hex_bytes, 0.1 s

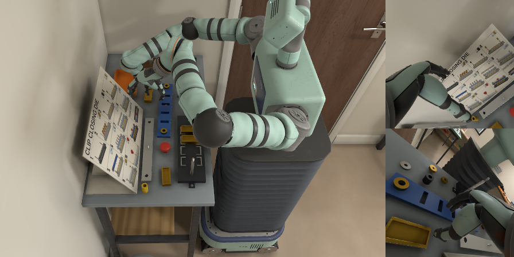R -113 1138 1066, 1 100 -1, 93 -1 -36, 50, tips 13 8 104, 20 71 105, 5 71 105. L -103 803 767, 0 100 0, 100 0 4, 81, tips 13 10 103, 18 -89 104, 3 -90 105. Base. Camera 1195, 4 79 61, 100 -5 0

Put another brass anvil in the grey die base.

86677B8248008097225D9800800800800800800800800800800800800800800800000800800800800800800800800800800800800
